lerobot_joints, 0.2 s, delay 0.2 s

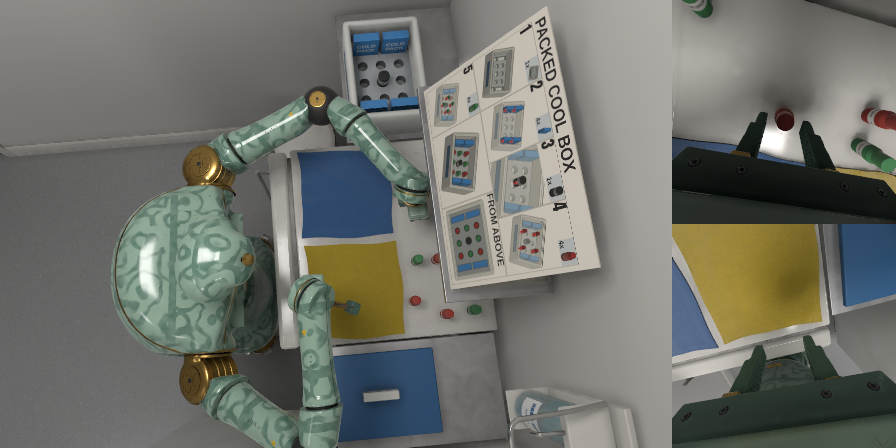R joints 141 31 -86 122 -92 113 -124, 377 -89 152, 0 0 -100, 0 -100 0, 50. L joints 122 29 -95 82 -123 102 24, 661 157 57, 25 2 -97, 3 -100 -1, 44. Torso joints 152. Base. Camera 423 -138 1277, 1 21 -98, 100 -5 0
{"right_j1.pos": 141.2, "right_j2.pos": 30.9, "right_j3.pos": -85.7, "right_j4.pos": 122.4, "right_j5.pos": -91.8, "right_j6.pos": 112.8, "right_j7.pos": -123.7, "right_grip.pos": 45, "left_j1.pos": 121.6, "left_j2.pos": 29.0, "left_j3.pos": -95.5, "left_j4.pos": 82.5, "left_j5.pos": -122.6, "left_j6.pos": 101.8, "left_j7.pos": 23.9, "left_grip.pos": 40, "t1.pos": 152.0, "forward.pos": 0.0, "left.pos": 0.0, "turn_left.pos": 0.0}

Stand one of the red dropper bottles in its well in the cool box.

{"right_j1.pos": 141.2, "right_j2.pos": 30.9, "right_j3.pos": -85.7, "right_j4.pos": 122.4, "right_j5.pos": -91.8, "right_j6.pos": 112.8, "right_j7.pos": -123.7, "right_grip.pos": 45, "left_j1.pos": 121.2, "left_j2.pos": 28.0, "left_j3.pos": -95.6, "left_j4.pos": 80.1, "left_j5.pos": -122.5, "left_j6.pos": 101.2, "left_j7.pos": 22.7, "left_grip.pos": 40, "t1.pos": 152.0, "forward.pos": 0.1, "left.pos": 0.1, "turn_left.pos": 0.0}
